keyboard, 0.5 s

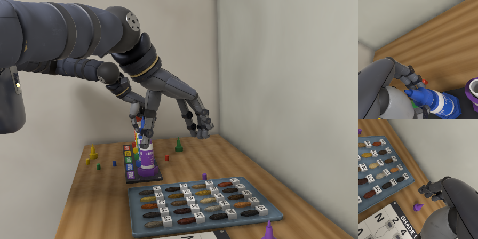R -21 157 685, 0 100 0, 81 0 59, 96, tips 15 -12 123, 21 106 124, 4 106 125, -13 107 122, -28 104 102. L -135 255 1259, -1 100 0, -88 0 -48, 23, tips 15 -28 124, 23 -66 125, 7 -64 125, -10 -42 56, -22 -42 51. Base. Camera 395, -1 18 98, 100 5 0

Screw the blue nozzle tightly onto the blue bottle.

L> f1 w1 e44 x15 middle -1 -2 0
